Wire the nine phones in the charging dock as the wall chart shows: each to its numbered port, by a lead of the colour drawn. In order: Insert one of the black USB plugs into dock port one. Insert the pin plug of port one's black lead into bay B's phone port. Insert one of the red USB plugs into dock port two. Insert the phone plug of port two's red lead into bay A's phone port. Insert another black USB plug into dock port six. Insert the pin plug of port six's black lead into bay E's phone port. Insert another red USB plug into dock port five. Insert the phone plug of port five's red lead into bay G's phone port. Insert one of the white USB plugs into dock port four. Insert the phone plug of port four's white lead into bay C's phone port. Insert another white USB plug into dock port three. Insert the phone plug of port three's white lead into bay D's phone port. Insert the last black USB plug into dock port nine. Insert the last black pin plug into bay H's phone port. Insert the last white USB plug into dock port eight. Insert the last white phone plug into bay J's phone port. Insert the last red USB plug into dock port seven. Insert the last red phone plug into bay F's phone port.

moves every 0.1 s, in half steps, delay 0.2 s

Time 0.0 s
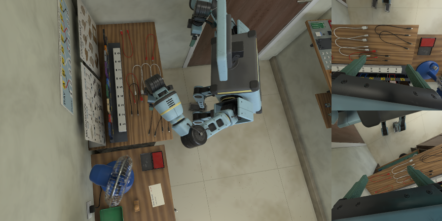C573 R569771437500600500494500400110e582749506 L516797350500600500493500400110e564759293

hold
B499503501
B498509503
B496517505
B494524507
B493529509
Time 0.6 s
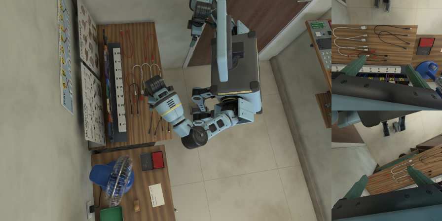C573 R569771433500600499494499400110e582749502 L516797346500600500494500400110e565759289

B492529509
B493525508
B495519506
B498511503
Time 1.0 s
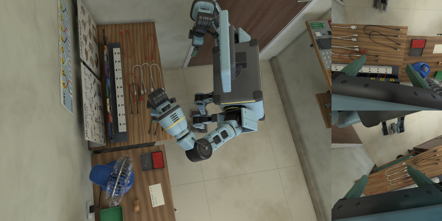C573 R571771418500600500497500400110e581749488 L520797329500600500497500400110e570759274

B501505505
B504507518
B507516535
B510524550
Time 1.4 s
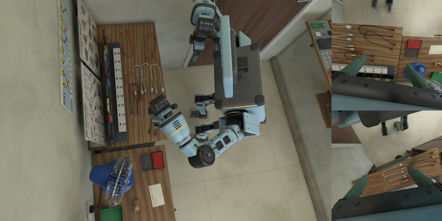C573 R569771413500600499500499400110e578749482 L522797323500600500499500400110e573759268

B512529558
B512529558
B510526552
B508519538
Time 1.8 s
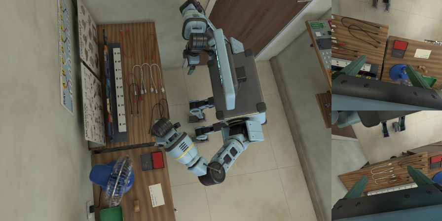C573 R560771387500600500516500401110e558749457 L527797290500600500516500401110e587759245

B504510520
hold
hold
hold
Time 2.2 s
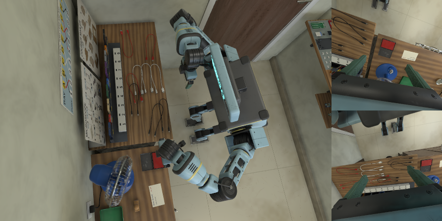C573 R557771374500600500523500403110e550749444 L532797275500600501523501403110e595759235

hold
hold
hold
hold
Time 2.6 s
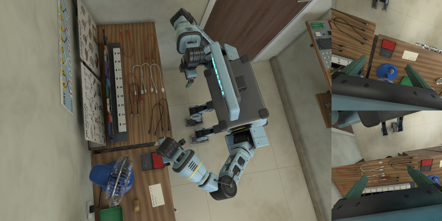C573 R558771375500600500523500403110e550749445 L532797277500600500523500403110e595759236

hold
hold
R496500498500500500460 L500496500500498500460
R476502494500500500460 L503478499503494499460
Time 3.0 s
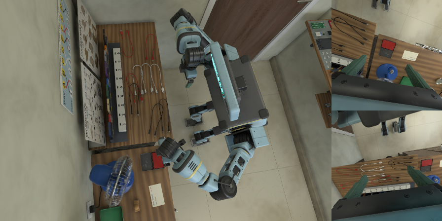C573 R558771375500600499523500403110e550749445 L532797277500600500523500403110e595759236

R454506485500498500460 L506460497506484501460
R433520468497492501460 L512460490512466502460
R427536453494490499460e474526471 L518468487519450503460
R451546447483508480467 L522474484524440501463
